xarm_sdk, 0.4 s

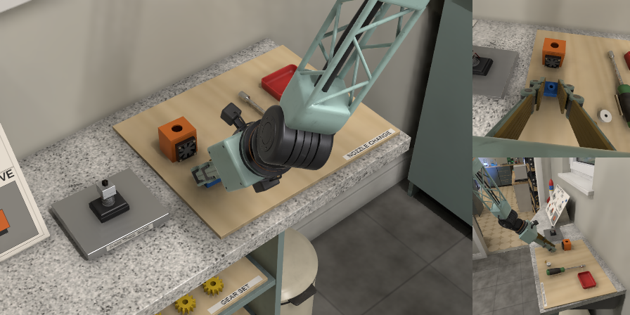R 540 -743 40, -4 -67 -74, -100 6 0, 29. Base. Camera 1123 78 1053, -44 -56 -70, -78 62 -1
arm.set_servo_cartesian([540.5, -742.9, 40.0, -179.6, -42.3, -93.6])
arm.set_gripper_position(142)
base.move(0.0, 0.0, 0.0)

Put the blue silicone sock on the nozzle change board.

arm.set_servo_cartesian([540.5, -743.0, 40.0, -179.6, -42.2, -93.5])
arm.set_gripper_position(250)
base.move(0.2, -0.2, 0.0)
